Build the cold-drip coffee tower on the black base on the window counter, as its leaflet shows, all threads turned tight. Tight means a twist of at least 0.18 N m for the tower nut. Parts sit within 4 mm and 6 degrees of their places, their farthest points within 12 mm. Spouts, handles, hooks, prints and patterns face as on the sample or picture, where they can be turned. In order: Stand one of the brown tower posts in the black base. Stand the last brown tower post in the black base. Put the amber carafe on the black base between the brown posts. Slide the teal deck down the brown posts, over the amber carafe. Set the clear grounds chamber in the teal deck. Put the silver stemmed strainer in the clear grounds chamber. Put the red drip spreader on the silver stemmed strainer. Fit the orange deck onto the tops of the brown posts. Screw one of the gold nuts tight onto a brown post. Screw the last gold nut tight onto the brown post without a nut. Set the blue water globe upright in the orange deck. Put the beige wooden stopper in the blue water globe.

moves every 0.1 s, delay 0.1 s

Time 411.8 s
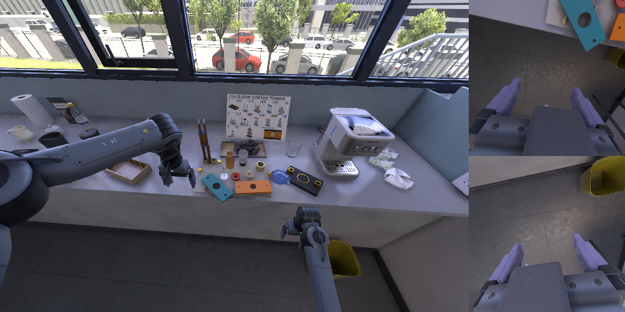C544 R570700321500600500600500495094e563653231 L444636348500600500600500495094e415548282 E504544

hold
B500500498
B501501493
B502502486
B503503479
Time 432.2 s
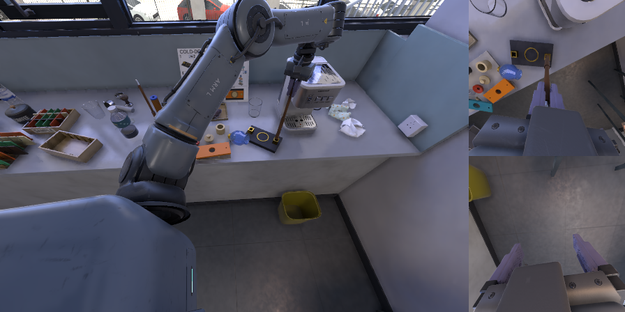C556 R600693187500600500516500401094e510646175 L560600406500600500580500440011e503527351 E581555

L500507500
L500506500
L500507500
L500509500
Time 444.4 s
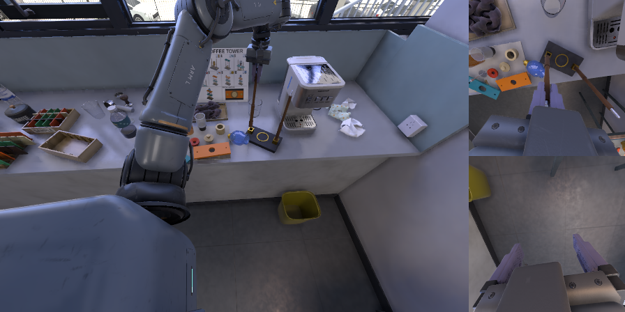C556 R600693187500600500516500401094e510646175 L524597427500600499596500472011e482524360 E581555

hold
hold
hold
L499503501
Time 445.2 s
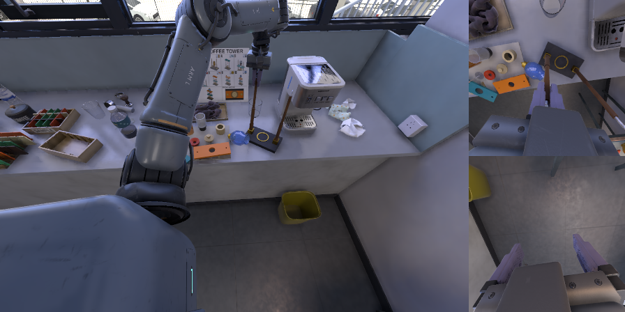C556 R600693187500600500516500401094e510646175 L524600427501600500596499472011e481525361 E581555

L500507500
L500509500
L500510499
L500512499501501501500
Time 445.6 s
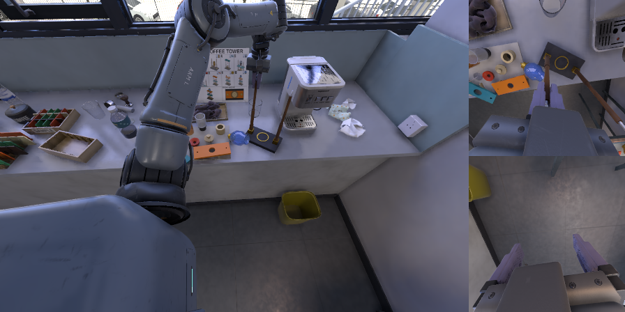C556 R600693187500600500516500401094e510646175 L524603427500600500596499472011e480526362 E581555

L500513499
L500513499
L499512499
L498512499
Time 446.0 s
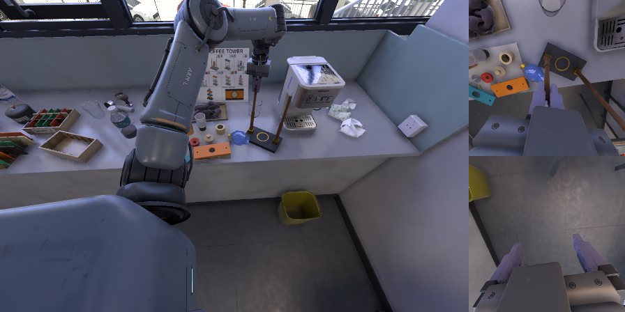C556 R600693187500600500516500401094e510646175 L524608427500600500596500471011e479528364 E581555

L498512498
L497513497
L497513497
hold
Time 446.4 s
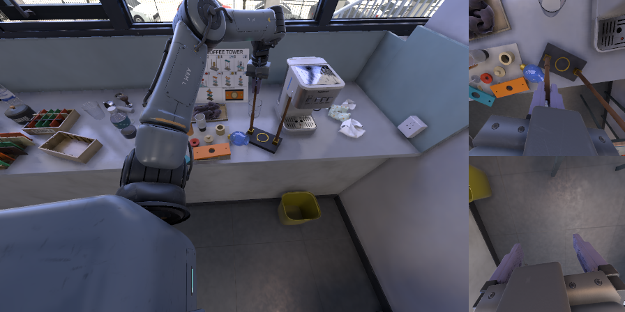C556 R600693188500600500516500401094e510646175 L524608426500600501596500471011e478528364 E581555

hold
L498506499
L499501500
L500499500
hold
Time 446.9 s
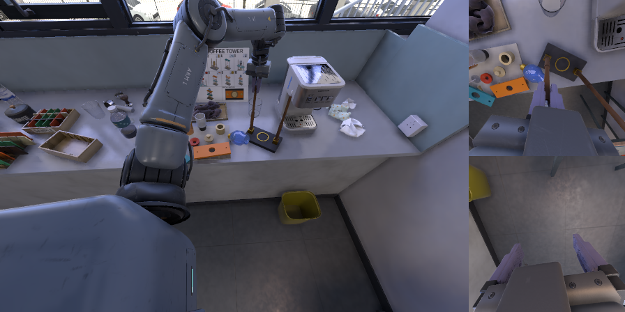C556 R600693187500600500516500401094e510646175 L524608427500600501596500471011e479528364 E581555

hold
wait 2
L500500500500500501529
hold
hold
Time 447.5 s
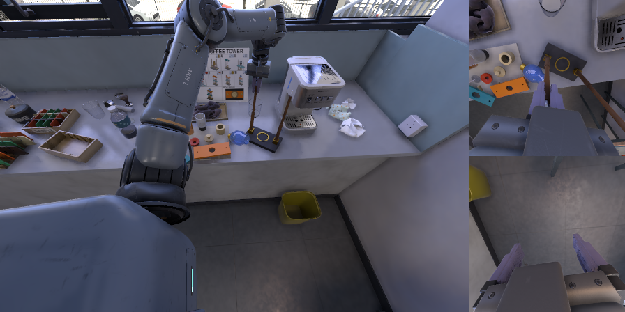C556 R600693187500600500516500401094e510646175 L524608427500600501596500471018e479528364 E581555

hold
hold
hold
L500498500
L500486500
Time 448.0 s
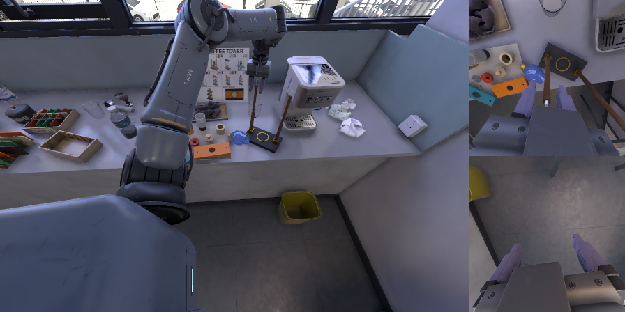C556 R600693187500600500516500401094e510646175 L524608427499600501596501471040e480528363 E581555

L499472500
L498459500e509482486
L494455500499501500505e509480483
L479466500499504500500e494482490
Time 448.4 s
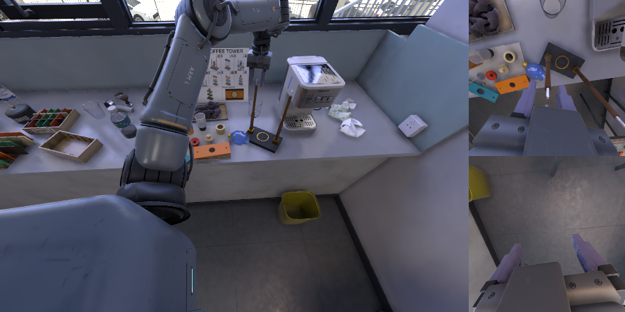C556 R600693187500600500516500401094e510646175 L523594427500600501596501471040e483521358 E581555

L463484501500506500509e474486498
L455505502500506500500
L455521502500506500506
L457528502500506500500
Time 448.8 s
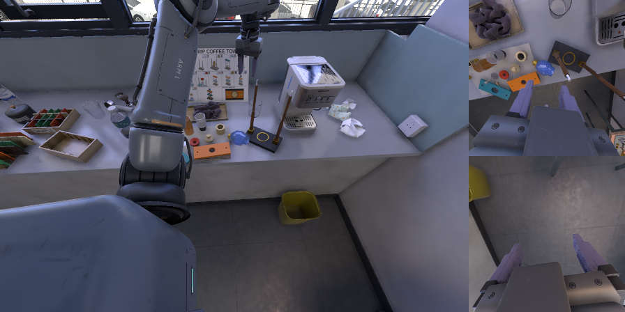C556 R600693187500600500516500401094e510646175 L507590427500600500593500463053e467517359 E581555

L458530502500506501504
L458530501500507501500
L458530501500507500504e465507503
L457529502500506500500
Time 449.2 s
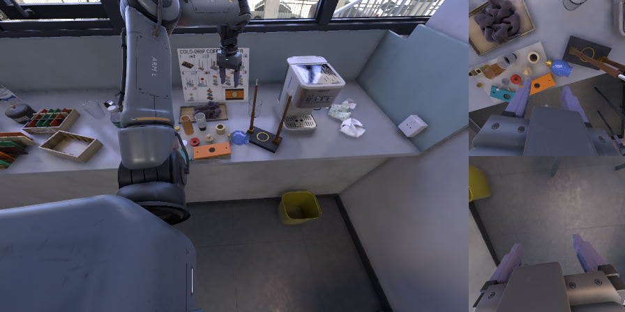C556 R600693187500600500516500401094e510646175 L488603428500600500588500453061e449521362 E581555

L457529502500506500504
L458530501500506500500
L458529502500506501504
L458529502500506501500
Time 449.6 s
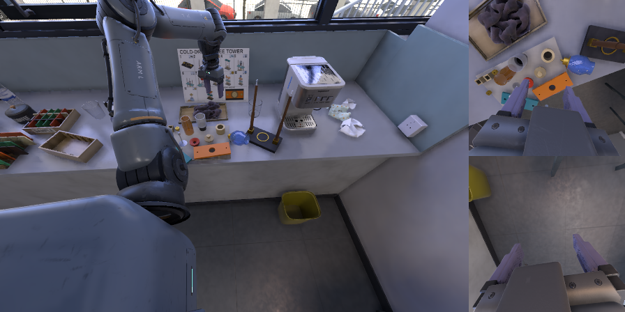C556 R600693187500600500516500401094e510646175 L469617429500600500584500445069e437526362 E581555

L457529502500506500504
L457529502500506500500
L458529502500506500504
L458529502501506500500
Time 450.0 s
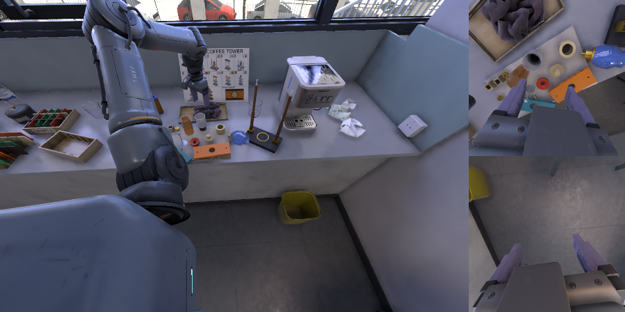C556 R600693187500600500516500401094e510646175 L450630430500600500578500437077e429530362 E581555

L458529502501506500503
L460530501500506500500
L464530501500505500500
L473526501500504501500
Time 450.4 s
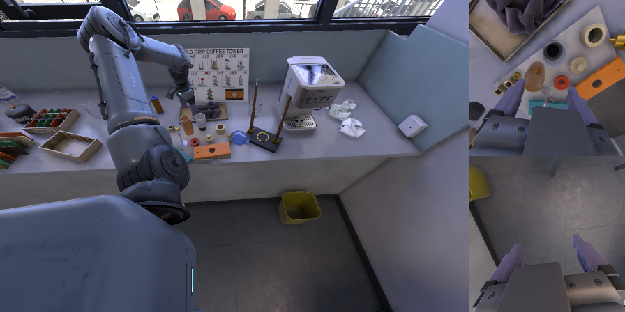C556 R600693187500600500516500401094e510646175 L432643430500600500572500430080e424537363 E581555

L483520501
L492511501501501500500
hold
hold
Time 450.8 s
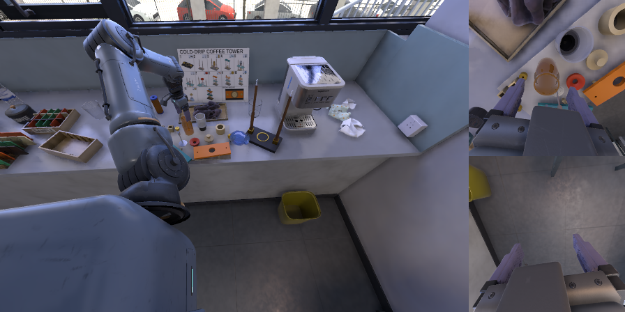C556 R600693187500600500516500401094e510646175 L425651431500600500569500428080e423540364 E581555

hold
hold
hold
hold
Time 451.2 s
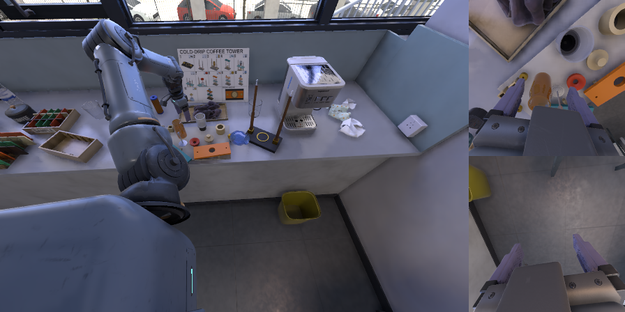C556 R600693187500600500516500401094e510646175 L425651431500600500569500428080e423540364 E581555

hold
L499500499
L491500493
L483501487
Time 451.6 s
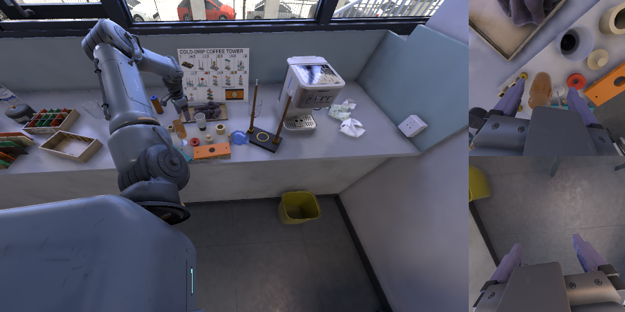C556 R600693187500600500516500401094e510646175 L424651429500600500569500428080e422539363 E581555

L478503485e491492492
L479507485e492495493
L487514490e493504498
L495521496
